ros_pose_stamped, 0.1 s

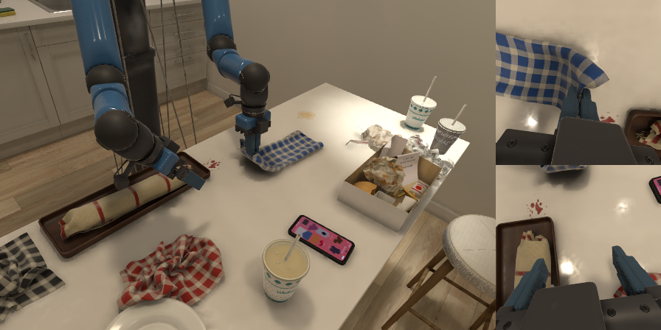R 563 -286 1042, 7 62 -78, 100 -1 9, 94. L 567 -36 995, 10 0 -99, -11 -99 -1, 7. Base. Camera 1043 -650 1560, -49 61 -63, 73 67 9
right_pose: {position: {x: 0.5629, y: -0.2859, z: 1.0422}, orientation: {x: -0.660, y: -0.675, z: -0.262, w: 0.201}}
right_gripper: {position: 0.0940}
left_pose: {position: {x: 0.5668, y: -0.0360, z: 0.9948}, orientation: {x: -0.997, y: 0.054, z: -0.051, w: 0.001}}
left_gripper: {position: 0.0069}
base: {forward: 0.0000, left: 0.0000, turn_left: 0.000}

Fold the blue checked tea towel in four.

right_pose: {position: {x: 0.5628, y: -0.2858, z: 1.0421}, orientation: {x: -0.660, y: -0.675, z: -0.262, w: 0.201}}
left_pose: {position: {x: 0.5680, y: -0.0232, z: 1.0104}, orientation: {x: -0.996, y: 0.054, z: -0.066, w: -0.008}}
left_gripper: {position: 0.0044}
base: {forward: 0.0000, left: 0.0002, turn_left: 0.000}
